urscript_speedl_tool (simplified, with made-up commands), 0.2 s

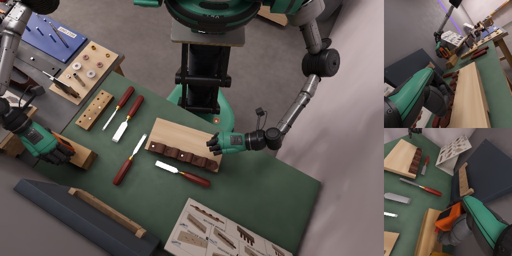R -411 756 193, 1 100 2, 71 1 -70, 68, tips 15 5 124, 21 89 126, 4 88 126, -12 88 122, -27 89 109. L 101 808 220, -50 87 0, 87 50 1, 0, tips 21 -44 81, 18 -48 124, 6 -44 74, -10 -40 66, -22 -39 60. Base. Camera 1732, 3 94 33, 100 -4 0

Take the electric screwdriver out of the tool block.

right: speedl(in_tool([0.001, -0.001, 0.013, 0.00, 0.00, 0.00]), a=5)
right: rq_move(74)
right: set_thumb([0.000, 0.000, 0.000])
right: set_index([0.000, 0.000, 0.000])
right: set_middle([0.000, 0.000, 0.000])
right: set_ring([0.000, 0.000, 0.000])
right: set_little([0.000, 0.000, 0.000])
left: speedl(in_tool([0.000, 0.000, 0.000, 0.00, 0.00, 0.00]), a=5)
left: rq_move(255)
left: set_thumb([0.000, 0.000, 0.000])
left: set_index([0.000, 0.000, 0.000])
left: set_middle([0.000, 0.000, 0.000])
left: set_ring([0.000, 0.000, 0.000])
left: set_little([0.000, 0.000, 0.000])
set_base([0.000, 0.000, 0.00])
